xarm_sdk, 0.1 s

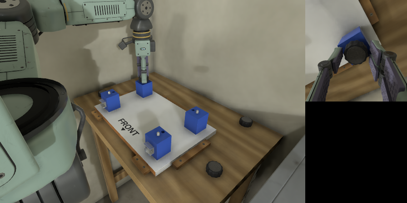R 708 247 103, 0 0 -100, 70 71 0, 47. Base. Camera 214 -207 410, 65 54 -54, 63 -78 -2
arm.set_servo_cartesian([708.3, 247.4, 103.3, 179.8, 0.1, 135.2])
arm.set_gripper_position(330)
base.move(0.0, 0.0, 0.0)

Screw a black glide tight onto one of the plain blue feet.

arm.set_servo_cartesian([708.4, 247.4, 103.4, 179.8, 0.1, 112.8])
arm.set_gripper_position(229)
